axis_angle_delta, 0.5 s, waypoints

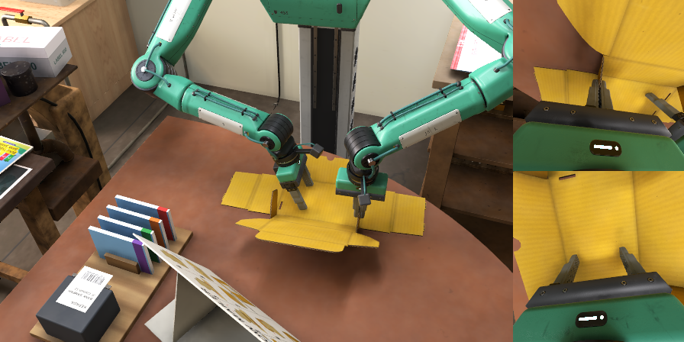R 447 51 17, -1 35 -94, 100 3 0, 79. L 527 202 66, -6 1 -100, 1 -100 -1, 2. Base. Camera 1429 283 1011, -70 -26 -67, -29 96 -7

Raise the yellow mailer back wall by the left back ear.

right position: -0.1 -0.1 -1.5; rotation: -0.57 0.01 -0.82 1.0; gripper: 8.0
left position: -3.9 0.1 -1.9; rotation: 0.01 -1.00 -0.03 26.9; gripper: 0.0
base: 0.0 0.0 0.0
